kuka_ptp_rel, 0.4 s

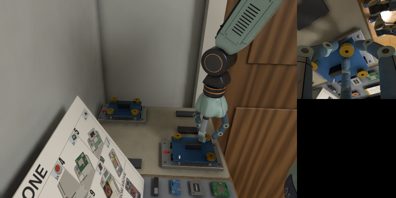R joints 29 15 133 8 26 -158, 288 -169 56, -1 0 -100, -54 84 0, 33, tips 0 -25 146, 22 12 146, -21 10 146. Torso joints 278. Base. Camera 448 419 519, 4 -86 -50, -100 -5 2

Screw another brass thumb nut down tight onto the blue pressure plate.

PTP_REL {A1 0.04, A2 0.05, A3 0.04, A4 0.03, A5 -0.03, A6 -8.13}
GRIP(34.6)
